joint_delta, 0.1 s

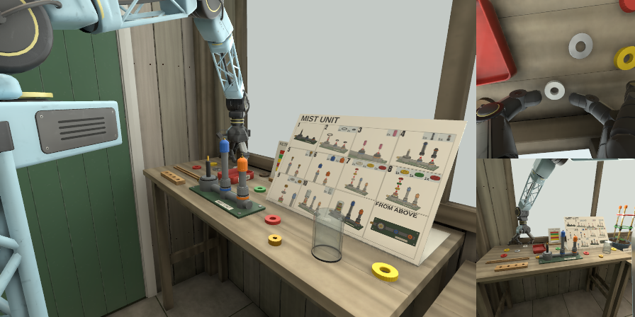R joints 18 64 15 73 -18 45 -43, 866 -134 28, 1 2 -100, 72 69 2, 46, tips 0 -36 158, 30 125 157, 0 33 160, -30 125 157. Torso joints 544. Camera -216 -461 312, 93 28 -23, 28 -96 -1

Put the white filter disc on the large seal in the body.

R499512498497498491500500t500500500i500500500m500501500r500499500
